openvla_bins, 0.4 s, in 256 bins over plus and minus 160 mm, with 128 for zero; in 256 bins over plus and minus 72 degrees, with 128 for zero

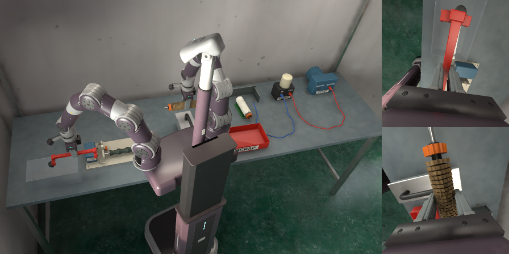R -29 -129 1916, -8 66 74, -26 -73 63, 45. L -579 130 1678, -7 66 75, -27 -73 62, 15. Base. Camera 2411, 7 -66 -75

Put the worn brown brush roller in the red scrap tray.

204 120 142 127 129 128 95 128 128 128 128 128 128 0 128 128 128
